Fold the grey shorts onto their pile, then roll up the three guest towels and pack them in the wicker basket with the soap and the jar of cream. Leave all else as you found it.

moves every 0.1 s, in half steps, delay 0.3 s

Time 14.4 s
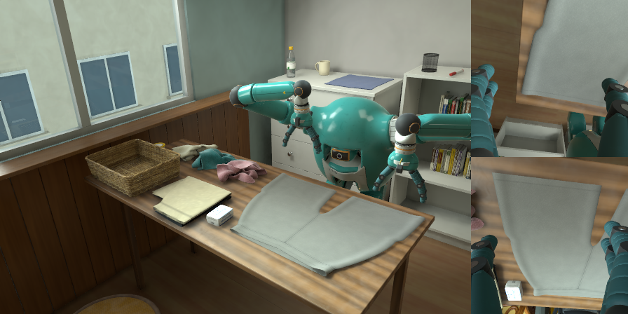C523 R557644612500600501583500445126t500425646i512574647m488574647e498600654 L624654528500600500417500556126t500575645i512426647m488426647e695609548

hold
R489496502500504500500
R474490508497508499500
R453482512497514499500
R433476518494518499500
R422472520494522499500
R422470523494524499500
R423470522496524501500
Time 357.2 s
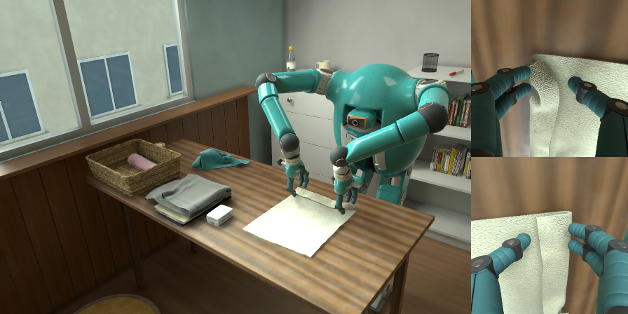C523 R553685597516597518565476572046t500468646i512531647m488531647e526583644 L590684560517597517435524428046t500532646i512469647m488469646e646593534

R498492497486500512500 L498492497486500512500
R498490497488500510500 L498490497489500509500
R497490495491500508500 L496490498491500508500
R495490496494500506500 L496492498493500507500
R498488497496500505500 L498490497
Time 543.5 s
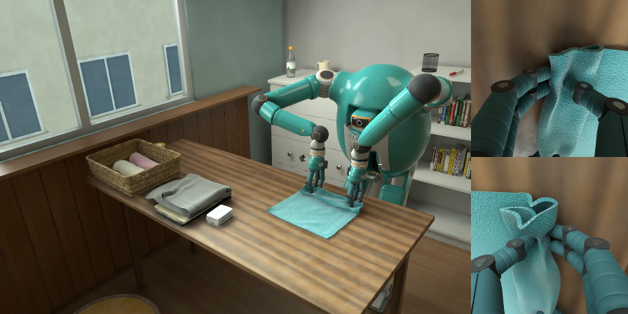C523 R570689604492599491566512574013t500474644i512504647m488505647e521612658 L602688573492599491433488426012t500526644i512497647m488496647e640573543

Rt500510498i500492496m500492496
Rt500510498i500492496m500492496
R498510501503500501500
hold
hold
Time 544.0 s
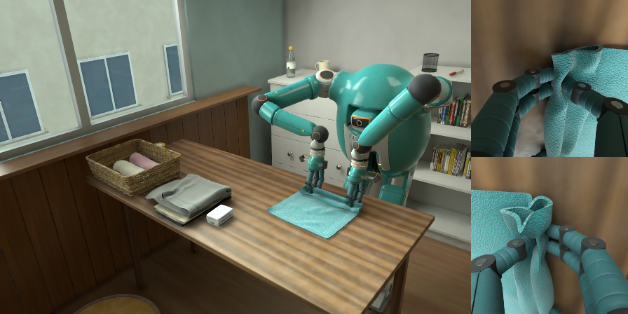C523 R570689603492599489566513574007t500476644i512501646m488500645e521612658 L601689572491599491433487427007t500523644i512500645m488498645e640573543

R499496503m500495498 L501496497
R499484503503502498500e497482499 L502484499
R504484507i500493497 L508484504501502497500i500505498
R510490512503504498500t500508498i500493497m500495498 L514490515502504496500t500493499m500506498
R514496515504504495500m500494498 L517494518
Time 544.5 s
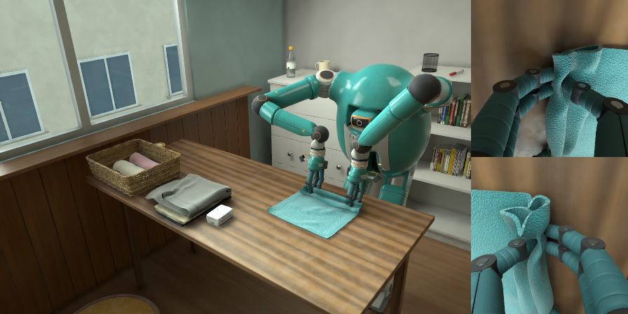C523 R570688603491599490566513574005t500477644i512500646m488499645e521611657 L601688572491599491433487426006t500522644i512500645m488499645e641572543

R514496515504504495500i500493497 L517496518503502498500i500506498m500507498e501492502
R514496515505504497500t500509498 L517496518505504497500t500493498e501494502
R514496515505504497500i500492497 L517498518504504495500t500492498i500507497m500508497e498492504
R514496515505504497500m500493497 L518496517504504495500i500507497
R512496514507504496500t500509497 L517496515504502495500
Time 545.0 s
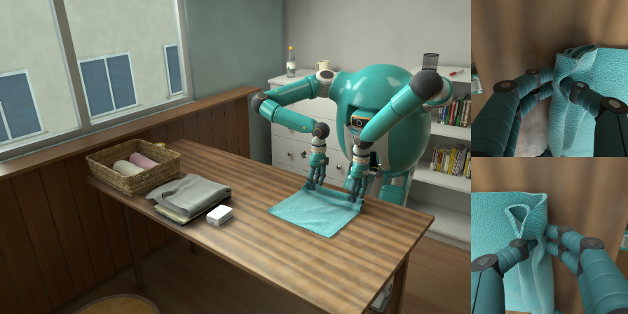C523 R573686607494600493569509572005t500478645i512500646m488500646e521610657 L605685576493600493431490428005t500521644i512500646m488499646e641570543

R504498507513504487500t500510497 L506494506513502487500t500491497i500508497m500508496
R494492494522502479500m500492496 L493488493522500479500
R488490489527500475500 L484486487527500475500
R490490488527500472500 L487486487527500475500
R490490488526500474500 L488488486525500476500
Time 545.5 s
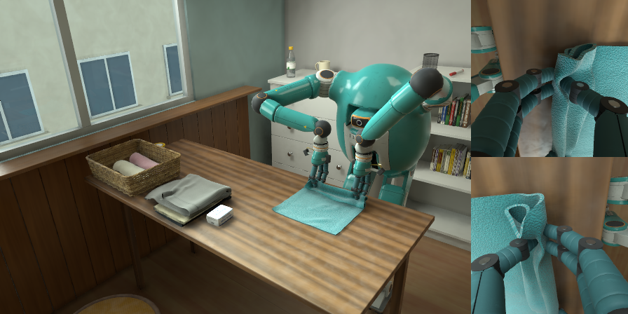C523 R575684609501600501571498570004t500478645i512500647m488500646e521609658 L608683579501600500429501430004t500521645i512500646m488500646e643569543

R488492489525500476500 L488490486525500476500
R488492489523500477500 L487492487525500476500
R488494489523500477500 L487492487523500477500
R488494489523500477500 L487492487523500477500
R488494489523500477500 L486494485523500477500
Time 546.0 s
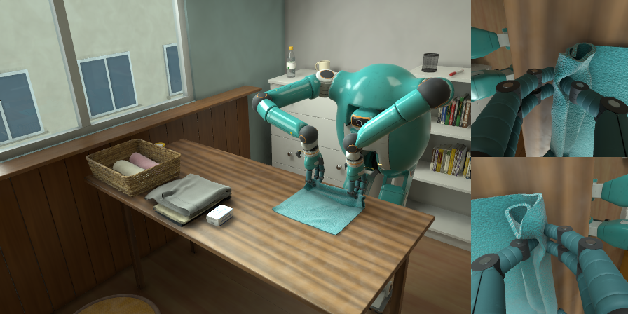C523 R573681607524594525567465566004t500479645i512500647m488500646e522610655 L605679576524594524434534433004t500521644i512500647m488500646e645579538

R486498485523500477500 L482498480523500477500
R482504483523500477500 L480504477522500476500
R481506482525500476500 L477508477524500475500
R481506482523500477500 L477508477523500477500
R483508482e524512467 L481510479
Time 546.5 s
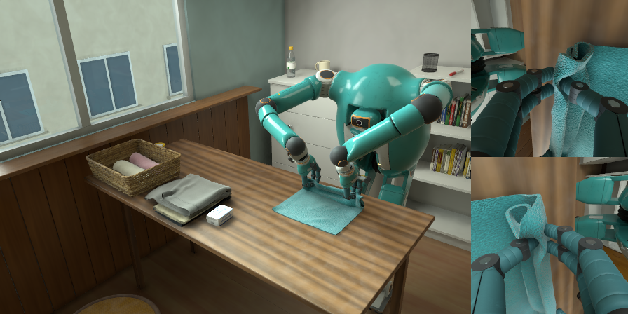C523 R569679603544579543556438555004t500479645i512500647m488500646e527616647 L601677572543579543444561444004t500521644i512500647m488500646e638593540

R486510485500500500500e510498482 L483514482500500500500
R487510487496500505500 L485516484493502504500
R485510488494500506500 L485516484493502504500
R490508492 L491512489
hold
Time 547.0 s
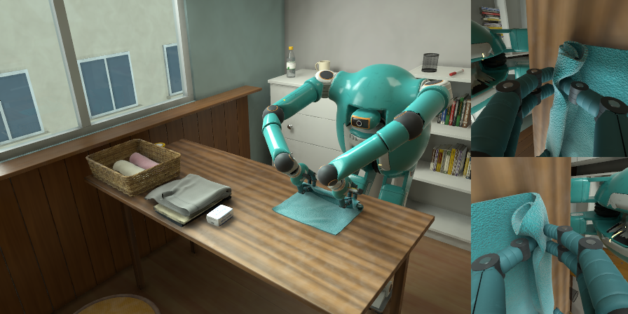C523 R565681599553568552548426548003t500480645i512500647m488500646e532619640 L596680567552568552452573452003t500520644i512500647m488500646e631604546

Lm500508496
hold
R500500500498500501500m500492496 L499502498498500504500t500492498
R501500497489500512500t500504499i500501498m500501499 L496502498489498512500t500497499i500499498m500499499
R501500494478500521500t500495500i500518500m500518501 L496500498478498521500t500505501i500482500m500482501
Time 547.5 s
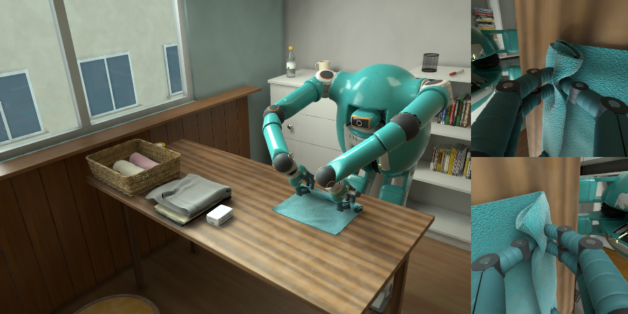C523 R563682598551570550550428549004t500480645i512500647m488500646e533619639 L595681566551570550450572451003t500520644i512500647m488500646e630605547

R498500494473500525500t500489501i500526500m500527500 L496498498474500526500t500511501i500474500m500473500e530432476
R497504495473500528500t500488501i500527500m500526500 L496500498473500528500t500512501i500473500m500474500
R497504495473500528500m500518500 L495502496473500528500t500508501m500482500
R496502493472500526500t500497500e482470527 L496502493474500526500
R495504496473500525500i500503500 L497504495473500525500t500501500i500497500
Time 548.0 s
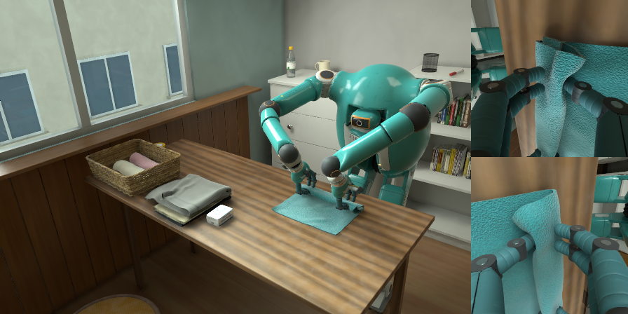C523 R563683596536586536561449560034t500471645i512522647m488522647e527614646 L593682565536586536439551439034t500529645i512478647m488478647e636592542

R495502496475500524500 L498502497475500524500
R497504499480500520500 L500504500480500520500
R498502497480500518500 L497502499482498519500
R498498497482500517500 L497498499484498515500
R498494497485500514500 L496492498485500514500
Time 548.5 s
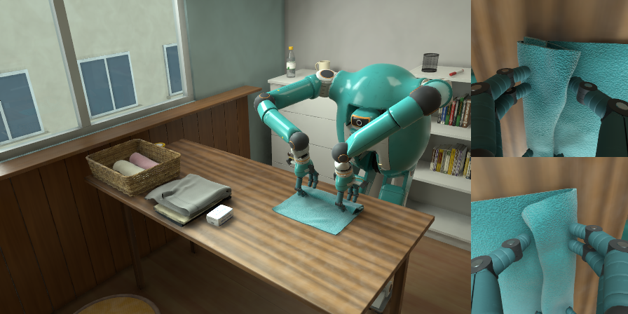C523 R561684595515598515570479569046t500468645i512531647m488531647e523608652 L592683563514598515431521431046t500532645i512469646m488469647e641580540

R498492497489500512500 L498490497488500510500
R498492497491500508500 L498492497491500508500
R496490498493500507500 L499492498493500507500
R497488499494500506500 L499488498494500506500
R502482503 L502480503
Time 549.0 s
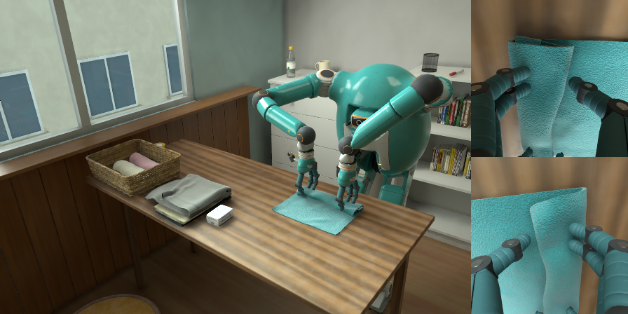C523 R560683594503600502571496570046t500468645i512531647m488531647e522606654 L591682562502600502430503429046t500532645i512469646m488469647e641572542

R506474506 L508474509
R511478510 L513478513
R513490513 L517490518
R517498518 L521498522
R519500518 L523500523
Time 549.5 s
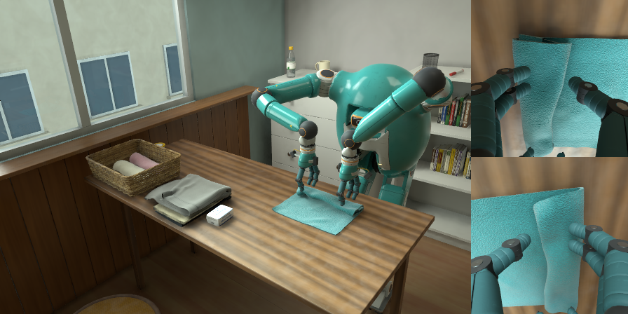C523 R561678595500600500571500570046t500468645i512531647m488531647e521603655 L592677563499600500430499429046t500532645i512469646m488469647e644567543

R513500513 L515500516
hold
hold
hold
R503504505498500501500m500499500 L502506503498500501500t500499500
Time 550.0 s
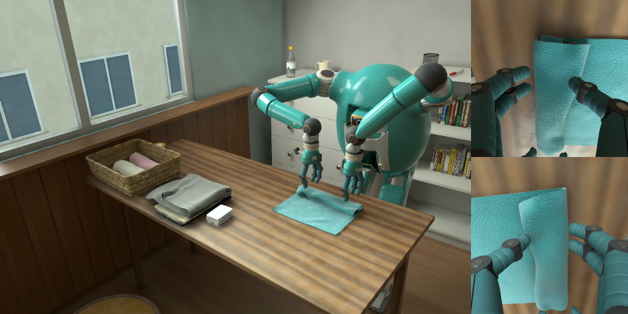C523 R565677598500600500571500570046t500468645i512531647m488531647e521603656 L596677568499600500430499429046t500532645i512469646m488469647e644565544

R508510509497500502500e498498501 L506510506497500502500
R512518514494500506500 L507518507493500504500
R512522514491500508500 L508522509493502507500e487506506
R508524512493500507500 L507524507493502507500e491510501
R504526507494500506500 L505526504493500504500e491520497
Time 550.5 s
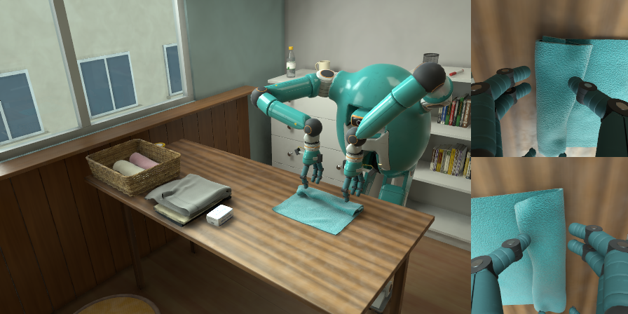C523 R566680600497600498571503570046t500468645i512531647m488530647e521603656 L597679568497600497430496429045t500532645i512469646m488469647e642565545

R502530503 L501530502497500502500e495532489
R501532502 L501532502e505544478
R499522498 L499520498
R501520502 L502518499
R500510500 L500508500
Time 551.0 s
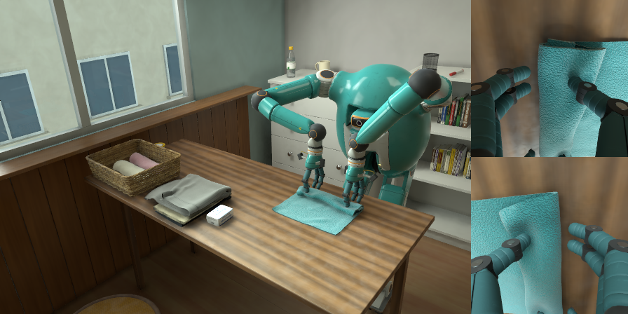C523 R567687601493600493571510570045t500468645i512531647m488530647e521607656 L598686569493600493429490430045t500532645i512469646m488469647e641571543

Rt500500501
hold
hold
R500510500502498499500t500505500i500495500m500495500 L502508499t500496500i500505500m500505500
R499512498 L501508497
Ri500495500m500495500 L501508497i500505500m500505500
